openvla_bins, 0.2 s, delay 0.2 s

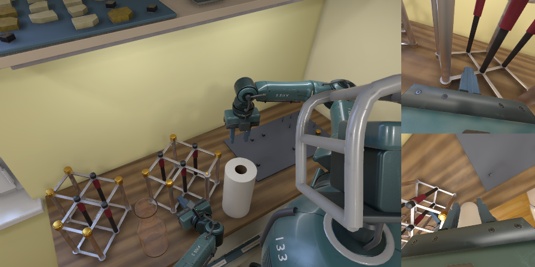R 135 18 996, 0 72 70, 99 -10 11, 39. L -73 241 1027, -54 -33 77, 82 -40 41, 0. Base. Camera 906, -1 -73 -69

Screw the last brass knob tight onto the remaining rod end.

161 123 149 129 92 95 91 128 128 128 128 128 128 0 128 128 128
